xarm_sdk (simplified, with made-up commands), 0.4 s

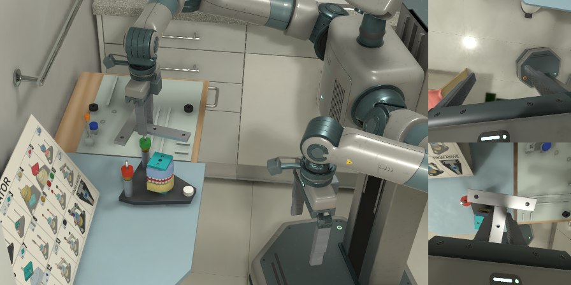R 637 -15 176, 0 0 -100, -47 -88 1, 31. L 355 487 254, 0 0 -100, 0 -100 0, 128. Base. Camera 757 1380 1319, -16 -74 -65, -98 19 3
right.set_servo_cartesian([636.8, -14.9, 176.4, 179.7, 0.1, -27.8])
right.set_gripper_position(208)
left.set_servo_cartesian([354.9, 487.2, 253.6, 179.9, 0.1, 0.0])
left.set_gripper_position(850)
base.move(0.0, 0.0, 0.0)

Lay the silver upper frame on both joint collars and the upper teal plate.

right.set_servo_cartesian([631.5, 43.9, 166.0, 180.0, -0.2, -29.3])
right.set_gripper_position(0)
left.set_servo_cartesian([354.8, 486.9, 253.8, 179.9, 0.1, 0.0])
base.move(-0.1, 0.1, 0.0)
